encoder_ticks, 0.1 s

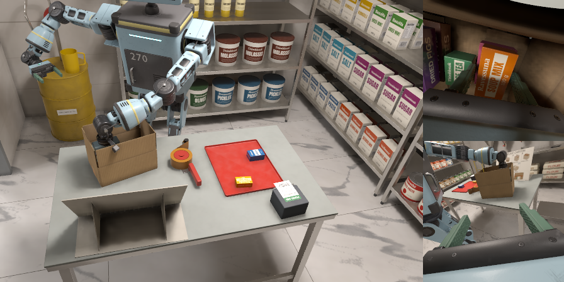R joints 72 103 -110 87 6 83 44, 230 -507 232, 39 91 -17, 92 -39 1, 96. L joints 77 -6 -83 36 69 -77 91, 555 8 65, 0 0 -100, 75 -66 0, 68. Torso joints 509. Base. Camera 1545 739 1124, -76 -20 -61, -30 95 6
2864,3226,792,3035,2114,2994,2544,96,2926,1980,1105,2455,2833,1166,3084,68,509,0,0,2048

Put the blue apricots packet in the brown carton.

2864,3226,792,3036,2114,2993,2543,96,2967,2029,1130,2573,2838,1092,3138,68,510,0,0,2048
